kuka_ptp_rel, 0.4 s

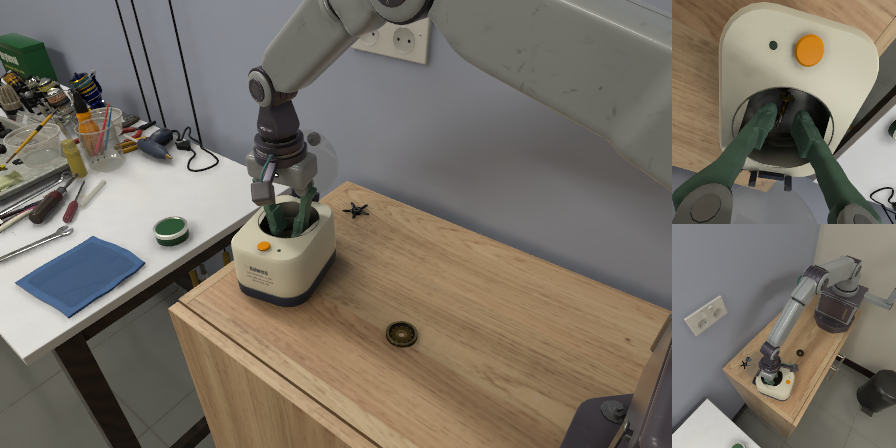R joints 5 69 62 0 48 72, 536 -50 75, 1 -1 -100, 97 23 1, 18. Camera 115 339 511, 51 -61 -61, -78 -63 -3

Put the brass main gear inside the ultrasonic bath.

PTP_REL {A1 0.23, A2 -13.28, A3 14.52, A4 -0.34, A5 -4.99, A6 2.83}
GRIP(27.3)
